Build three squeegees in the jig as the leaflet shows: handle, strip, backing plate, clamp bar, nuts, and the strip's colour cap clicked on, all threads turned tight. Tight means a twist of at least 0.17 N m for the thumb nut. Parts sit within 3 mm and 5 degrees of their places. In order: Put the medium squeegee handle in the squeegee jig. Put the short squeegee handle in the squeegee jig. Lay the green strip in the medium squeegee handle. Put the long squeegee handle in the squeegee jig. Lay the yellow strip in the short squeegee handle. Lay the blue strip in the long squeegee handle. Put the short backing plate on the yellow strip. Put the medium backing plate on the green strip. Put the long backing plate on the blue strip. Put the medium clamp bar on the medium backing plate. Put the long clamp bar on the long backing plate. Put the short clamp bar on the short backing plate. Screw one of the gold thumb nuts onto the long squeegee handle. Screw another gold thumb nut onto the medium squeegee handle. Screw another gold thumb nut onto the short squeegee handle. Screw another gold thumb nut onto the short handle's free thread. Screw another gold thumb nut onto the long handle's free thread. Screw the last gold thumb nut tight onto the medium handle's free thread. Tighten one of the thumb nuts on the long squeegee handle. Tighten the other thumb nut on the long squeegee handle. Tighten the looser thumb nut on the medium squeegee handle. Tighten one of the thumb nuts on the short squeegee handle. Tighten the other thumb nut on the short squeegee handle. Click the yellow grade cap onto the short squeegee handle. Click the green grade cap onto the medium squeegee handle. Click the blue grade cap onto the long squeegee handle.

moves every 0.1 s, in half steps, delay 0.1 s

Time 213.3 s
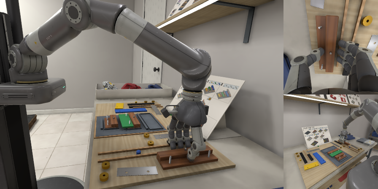C513 R540573366500600500474500596042t500466676i530532678m500532678r470532678e451464385

Ri500495500m500494500
Rt500504500i500495500r500494500
Rt500504500i500495500m500494500r500495500
Rt500504500i500495500m500494500r500495500
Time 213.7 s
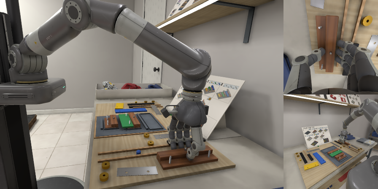C513 R540573366500600500474500596033t500470676i530527678m500526678r470526678e451464385

Rt500504500i500495500m500494500r500495500
Rt500499500i500495500m500499500r500499500
Rt500503499i500499499m500497499r500498499
Rt500509497i500497499m500495498r500496498
Rt500515495i500495498m500492497r500493498
Rt500516495i500494498r500493498
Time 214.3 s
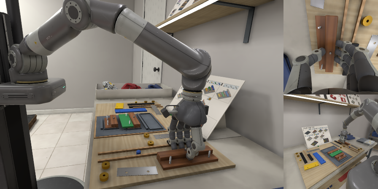C513 R540573366500600500473500596028t500471676i530523678m500523678r470523678e451464385

Ri500493498m500492497r500493498
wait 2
R500490500
R500478500
R500456503500502500500
R497440510500506500500
